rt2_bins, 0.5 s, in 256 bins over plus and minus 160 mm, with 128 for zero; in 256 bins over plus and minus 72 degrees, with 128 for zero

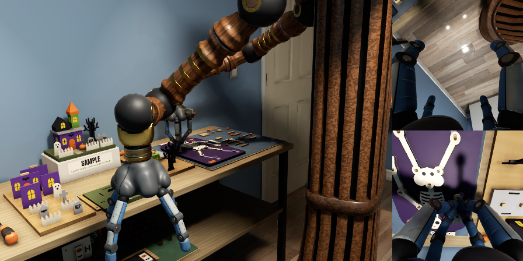R 685 -182 67, -1 1 -100, 85 53 -1, 7, tips 0 -13 178, 13 3 178, 2 14 178, -13 -3 178. L 217 619 127, 0 0 -100, 0 -100 0, 195, tips 0 110 179, 110 0 179, 0 -110 179, -110 0 179. Base. Camera -286 1164 559, 52 -81 -26, -85 -53 -4

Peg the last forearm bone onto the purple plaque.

0 135 137 124 128 128 128 255 128 128 128 128 128 128 128 128 128 128 128 128 128 128 128 128 128 128 0 128 128 128 128 128 128 128 128 128 128 128 128 128 128 128
